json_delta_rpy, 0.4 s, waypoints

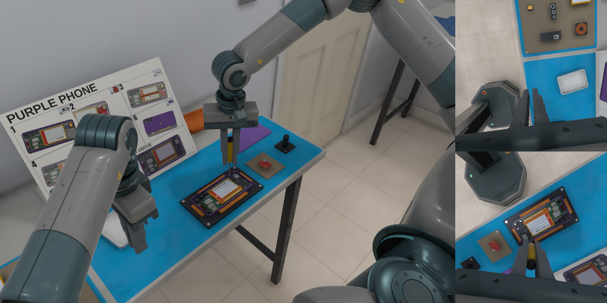R 557 58 931, 0 1 -100, 63 77 0, 14. L 476 391 976, 0 0 -100, 100 0 0, 9. Base. Camera 83 537 1545, 53 -53 -66, -70 -71 0

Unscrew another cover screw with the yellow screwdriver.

{"right": {"position": {"x": 0.1, "y": -0.4, "z": -6.1}, "rotation": {"roll": -0.1, "pitch": 0.0, "yaw": -42.4}, "grip": 0.00}, "left": {"position": {"x": 0.1, "y": 0.0, "z": -0.2}}, "base": {"forward": 0.0, "left": -0.1, "turn_left": 0.0}}
